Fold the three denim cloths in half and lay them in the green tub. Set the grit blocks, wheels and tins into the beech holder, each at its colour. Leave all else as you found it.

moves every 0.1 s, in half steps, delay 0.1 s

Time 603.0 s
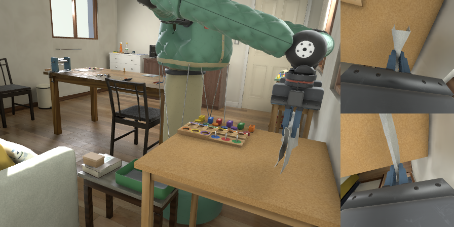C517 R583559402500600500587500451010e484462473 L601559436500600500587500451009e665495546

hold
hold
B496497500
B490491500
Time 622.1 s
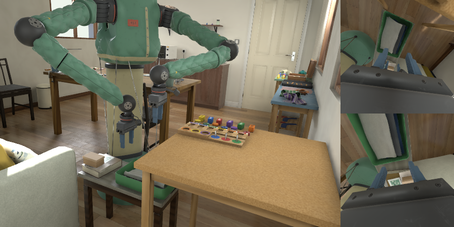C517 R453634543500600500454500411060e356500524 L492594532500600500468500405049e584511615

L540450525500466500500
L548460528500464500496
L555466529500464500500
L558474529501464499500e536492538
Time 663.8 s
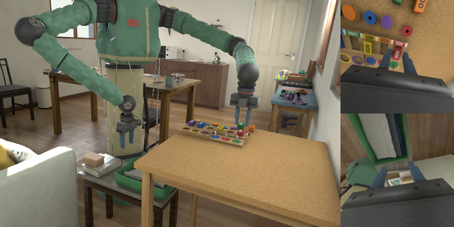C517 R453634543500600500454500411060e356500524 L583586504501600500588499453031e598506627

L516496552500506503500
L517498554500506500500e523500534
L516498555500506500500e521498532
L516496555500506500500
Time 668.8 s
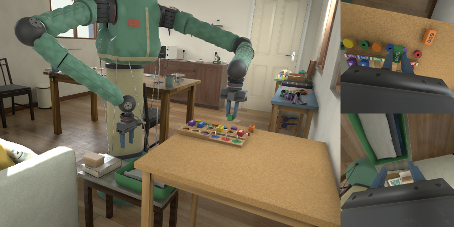C517 R454634543500600500454500411060e356500524 L576585526500600501586500448021e611506646

L439496473499494501500
L440498475499492499500e464510451
L439498473499494499500e462508448
L443500475500496500500e462512451
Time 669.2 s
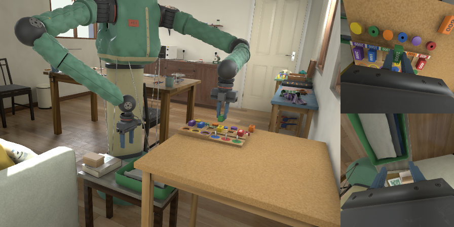C517 R453634543500600500454500411060e356500524 L563585520500600500588500452021e605508638

L448508476e460518455
L465520485500498500500e466520466
L479528493
L494526500
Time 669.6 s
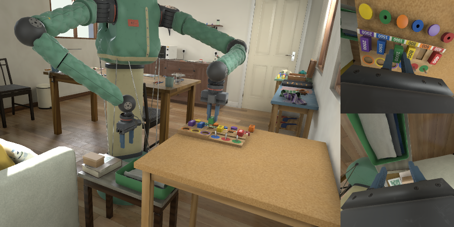C517 R453634543500600500454500411060e356500524 L553587515500600500589500454021e599509631

L497518503
hold
L500500503
hold
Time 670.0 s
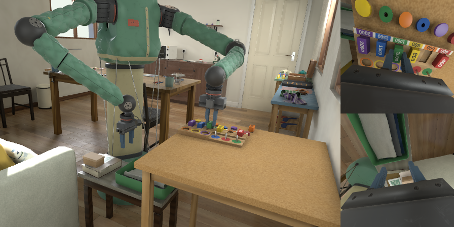C517 R454634543500600500454500411060e356500524 L552592515500600500589500455021e598512631

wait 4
L503496503
hold
hold
hold
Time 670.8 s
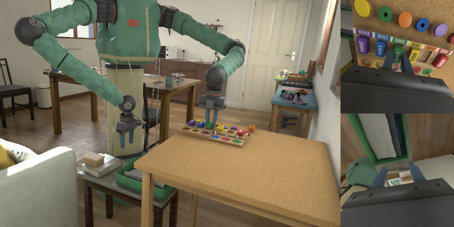C517 R453634543500600500454500411060e356500524 L552592515500600500589500455021e598512631

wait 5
L500498503
L500500503
L500502503
L500502503
L500504503
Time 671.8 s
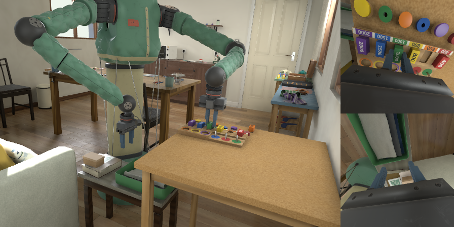C517 R453634543500600500454500411060e356500524 L552593515500600500589500455021e598512631

L500504503
L500506503
L503504503
L503504503
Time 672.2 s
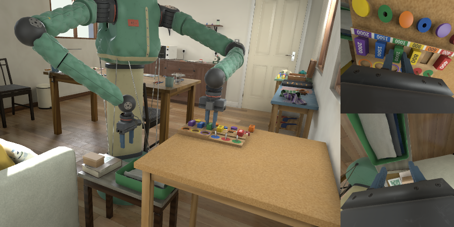C517 R453634543500600500454500411060e356500524 L552594515500600500589500455021e598513631

L501502501
hold
hold
hold
L500498503500500500510
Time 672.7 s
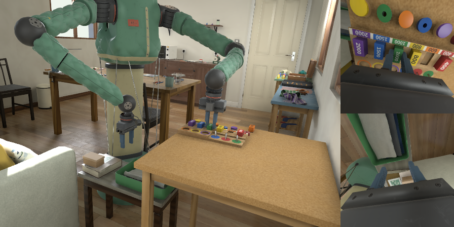C517 R453634543500600500454500411060e356500524 L552595515500600500589500455021e597513630

hold
hold
hold
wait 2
L500490503
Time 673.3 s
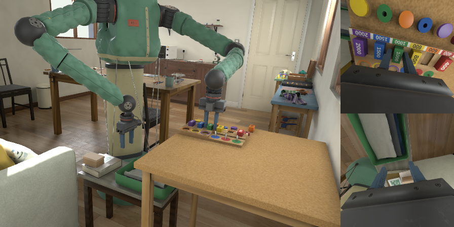C517 R453634543500600500454500411060e356500524 L552595515500600500589500455031e597513630

L500484503
L503474503
L504466504
L514458506
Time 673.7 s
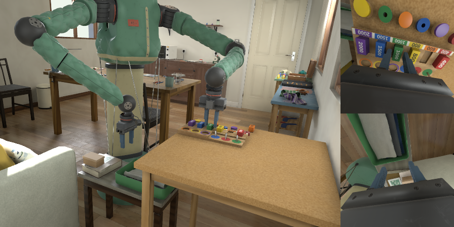C517 R453634543500600500454500411060e356500524 L552592515500600500589500455031e598512631

L527462510
L545472514e514484508
L557488517e514488514
L565494517
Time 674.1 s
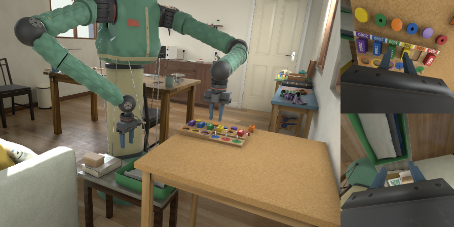C517 R453634543500600500454500411060e356500524 L559586516500600500589500455031e602509633

L562498517
L565498517
L562498517
L565496517
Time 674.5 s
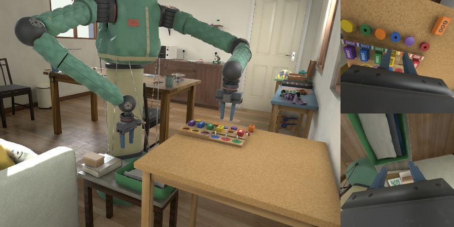C517 R453634543500600500454500411060e356500524 L572586519500600500589500454031e606507639

L564496518
L564496518e509494511
L564498518e509492508
L562496517
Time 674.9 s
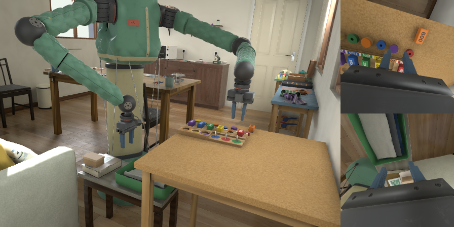C517 R454634543500600500454500411060e356500524 L585586523500600500589500455031e610506645

L562498517500498500500
L562504517
L555514515
L544528512
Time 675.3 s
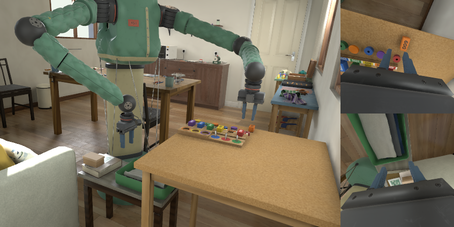C517 R454634543500600500454500411060e356500524 L598587526500600500589500455031e613504649

L524540507
L507542504
L500536503
L499524501
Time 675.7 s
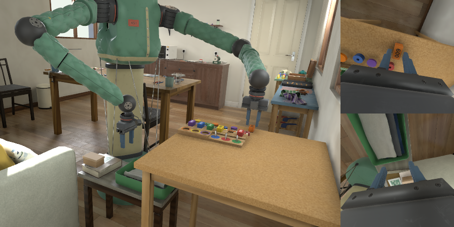C517 R454634543500600500454500411060e356500524 L603595527500600500589500455031e612508650

L500514503e486508480
hold
hold
L499498501
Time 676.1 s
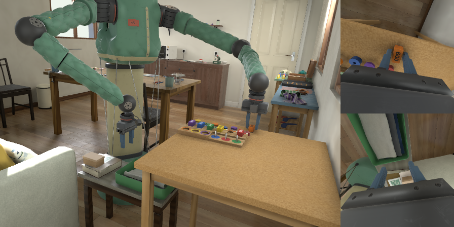C517 R454634543500600500454500411060e356500524 L603598527500600500589500455031e611509650

L499498501500500500496
hold
L499496501500500500496
L499496501500500500496
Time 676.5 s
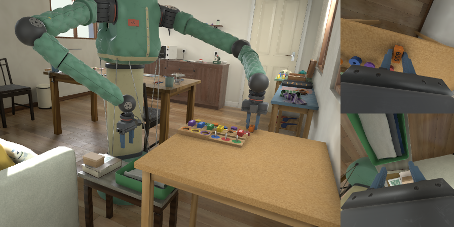C517 R454634543500600500454500411060e356500524 L603598527500600500589500455027e611509649

hold
hold
L499496501500500500496
hold
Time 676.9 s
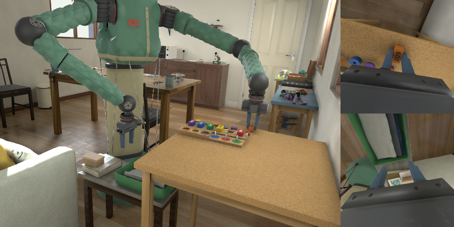C517 R454634543500600500454500411060e356500524 L603598527500600500589500455022e611509649

L499496501499500499496
hold
L500498503500500500496
L500498503500500500505
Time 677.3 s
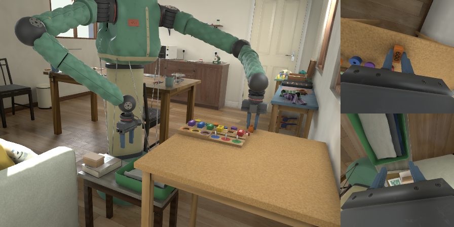C517 R454634543500600500454500411060e356500524 L603598527501600500589500455021e611509649

hold
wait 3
L497496500
hold
hold
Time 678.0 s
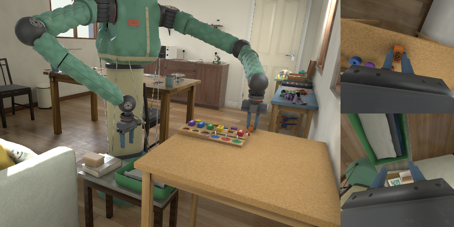C517 R454634543500600500454500411060e356500524 L603598527500600500589500455021e611509649

hold
L500494503
L500490503
L500484503
L499480501
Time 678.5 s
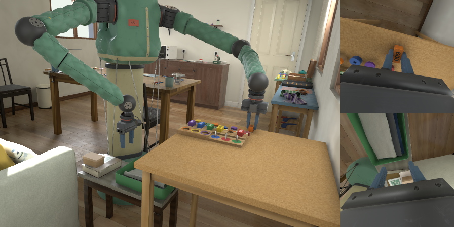C517 R454634543500600500454500411060e356500524 L603597527501600500589500455021e611509649

L499474501
L499468501
L497460500
L491460497
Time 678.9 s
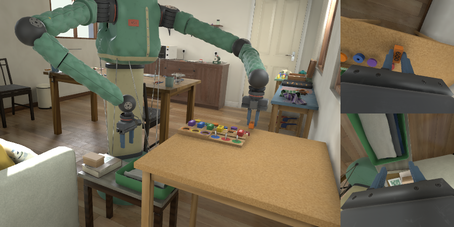C517 R454634543500600500454500411060e356500524 L603593526501600500589499455021e612507650

L482462490
L473470482
L463480475e479496456
L457490472
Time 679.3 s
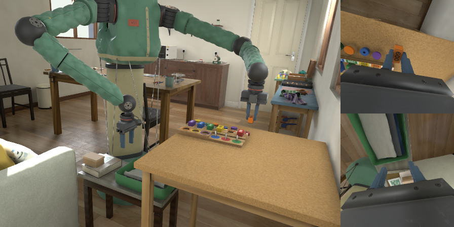C517 R454634543500600500454500411060e356500524 L599586524501600500589500455021e612505648

L453494471
L456496471
L456496471
L456496471
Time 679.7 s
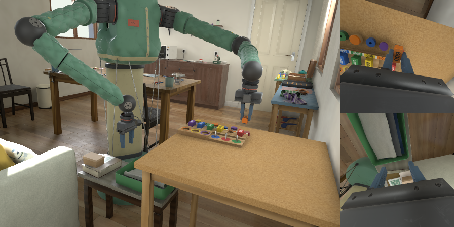C517 R454634543500600500454500411060e356500524 L590585518501600500589500455021e609504641

L455496472499502501500
L455498472
L459498473
L459498473e463506452
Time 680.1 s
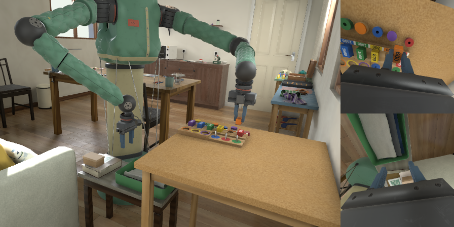C517 R454634543500600500454500411060e356500524 L581585511500600500589500455021e604506635

L465502476e464504454
L467506479
L477514486
L487520493
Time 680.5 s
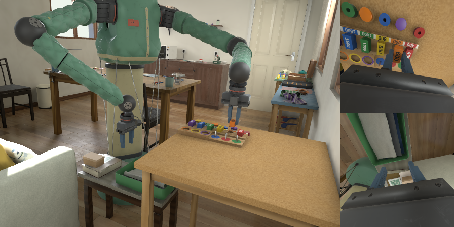C517 R453634543500600500454500411060e356500524 L574586506500600500589500455021e599506629

L496522499
L499518501
L499512501
L500506503
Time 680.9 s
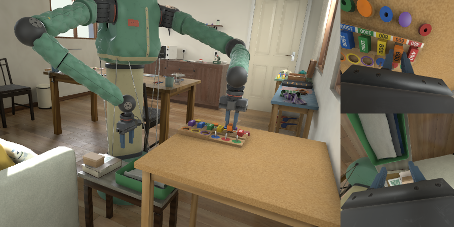C517 R453634543500600500454500411060e356500524 L572591504500600500589500455021e597509627

L500502503
hold
hold
L500496503
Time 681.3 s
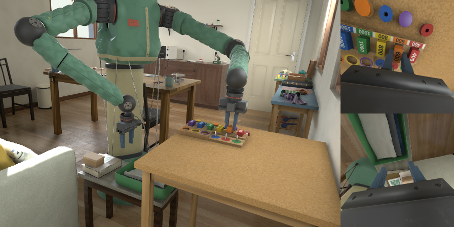C517 R453634543500600500454500411060e356500524 L572592504500600500589500455021e596509627

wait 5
L501498504
hold
L503500503
L503502503
L500504503
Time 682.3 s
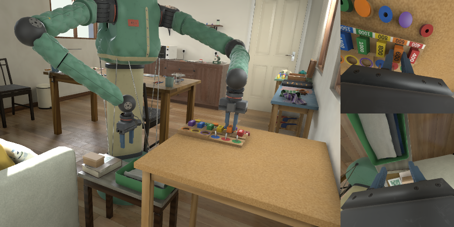C517 R453634543500600500454500411060e356500524 L572592504500600500589500455021e596509627

L500504503
L500506503
L500506503
L500504503
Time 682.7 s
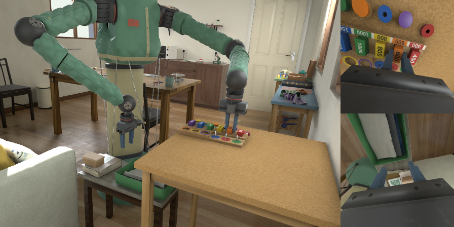C517 R453634543500600500454500411060e356500524 L572594504500600500589500455021e596510627

hold
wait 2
L500498503
L500498503500500500510
hold
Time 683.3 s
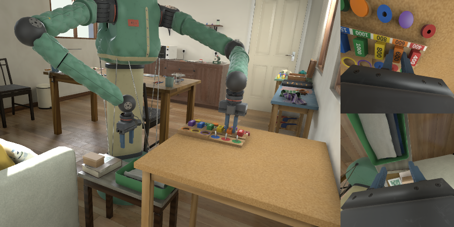C517 R453634543500600500454500411060e356500524 L572595504500600500589500455021e596511627

hold
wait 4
L500494503
L500492503
L501490501
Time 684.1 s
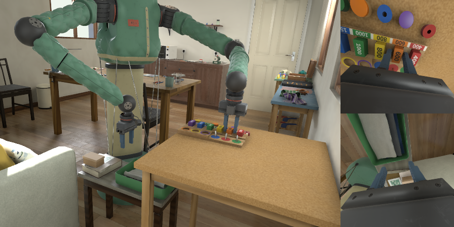C517 R453634543500600500454500411060e356500524 L572595505500600500589500454031e596511627

L501488501
L500486503
L500484503
L500482503
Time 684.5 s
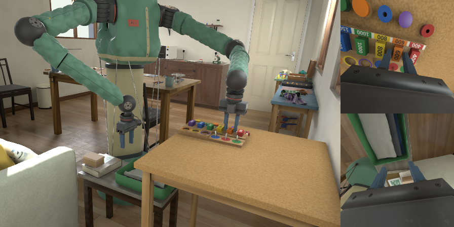C517 R453634543500600500454500411060e356500524 L572593504500600500589500455031e596510627

L501480504500502500500
L504480504500506500500
L507480504500514500500
L509480506500520500500
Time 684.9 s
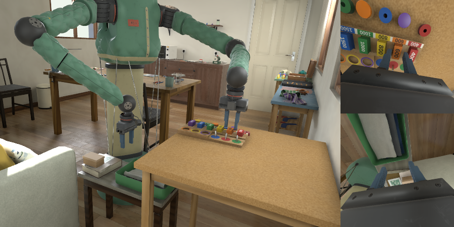C517 R453634543500600500454500411060e356500524 L572590505500600500588500453031e597509627

L513482510500526500500e497490492
L517486511500530500503e499490493
L520490508500532500500e496494490
L518494510500534500504e496498493
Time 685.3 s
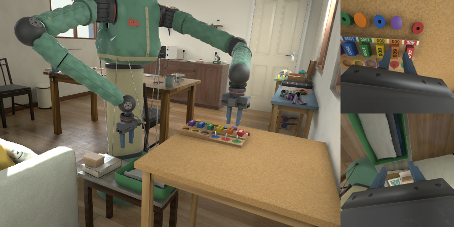C517 R453634543500600500454500411060e356500524 L575587506500600500579500438031e599506629

L520494511500534500500
L520496511500534500500
L521498510500536500500
L521498510500534500503
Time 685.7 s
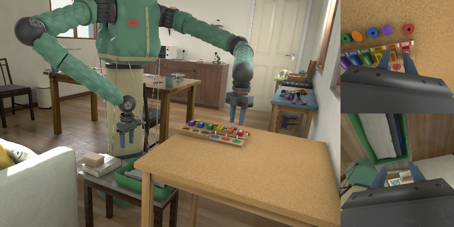C517 R453634543500600500454500411060e356500524 L579586507500600500561500421035e601504630

L521496510500534500500
L520496511499534501500
L520496511499536501500
L520498511500534500503
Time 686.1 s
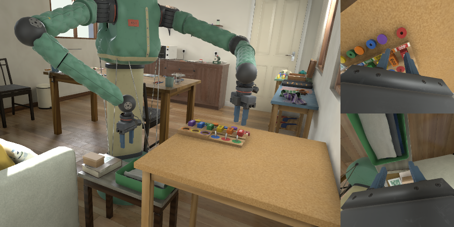C517 R453634543500600500454500411060e356500524 L583586509500600500540500408038e603504632

L518498510500534500500e494496489
L520498511500534500500
L520498511500534500500
L520500511500534500500
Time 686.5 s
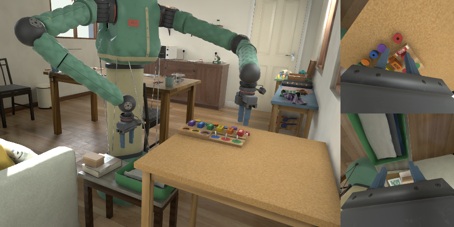C517 R453634543500600500454500411060e356500524 L587587511500600500516500401041e605502634

L518504510500536500500
L517506508500536500500
L514510508500534500500
L513512507500532500500
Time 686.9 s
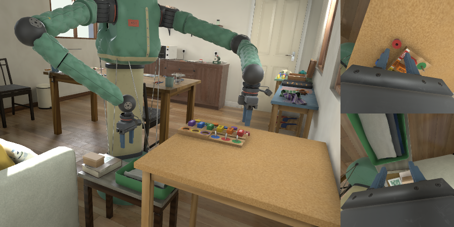C517 R453634543500600500454500411060e356500524 L591588512500600500490500400041e606502635

L509516506500534500500
L504516504499532499500
L501518504499528499500e484510482
L501518504500524500500e483508480
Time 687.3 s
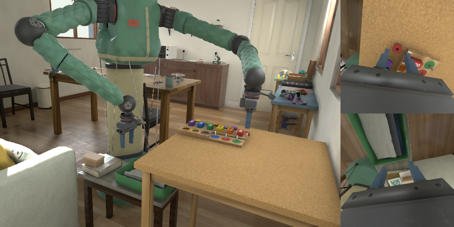C517 R454634543500600500454500411060e356500524 L593591513500600500467500406041e605503636

L501516501499518501500
L500514503499510501500
L500514503500504500500
L500514503
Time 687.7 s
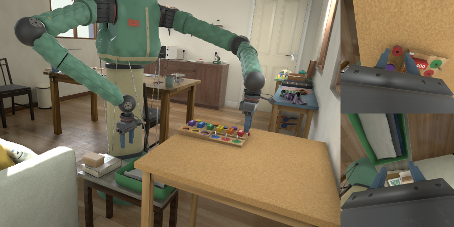C517 R453634543500600500454500411060e356500524 L593595513500600500455500411041e605504635

L500510503
L500508503
L499506501
L500506503
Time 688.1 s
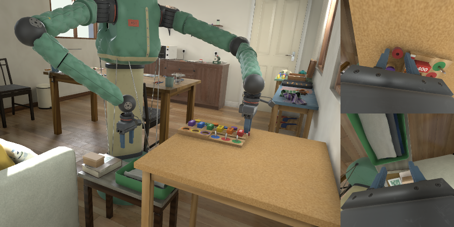C517 R454634543500600500454500411060e356500524 L593598513500600500454500411041e604505635

hold
L501500501
L500498503500500500496
hold
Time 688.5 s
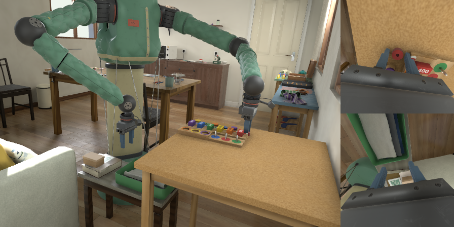C517 R454634543500600500454500411060e356500524 L593600513500600500454500411041e604506635

L500496503500500500496
L500496500500500500496
hold
L500496503500500500496
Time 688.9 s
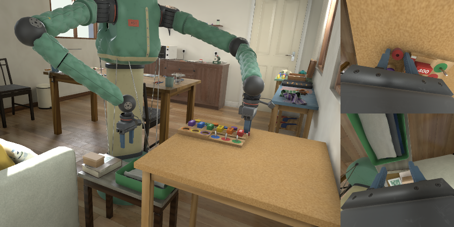C517 R453634543500600500454500411060e356500524 L593600513500600500454500411034e603506634

hold
L500496503499500499496
hold
L500498503500500500496
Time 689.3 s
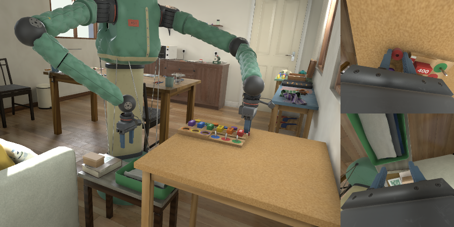C517 R453634543500600500454500411060e356500524 L593600513500600500454500411030e604506634

L500498503500500500505
hold
hold
L500494503
L500490503
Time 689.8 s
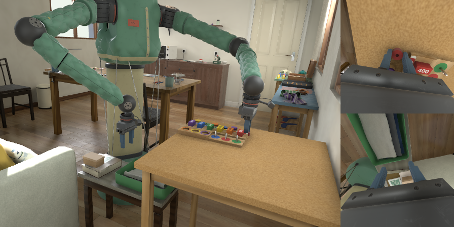C517 R453634543500600500454500411060e356500524 L593600513500600500454500411029e604506635

L501482501
L500476503
L500470503
L499466501
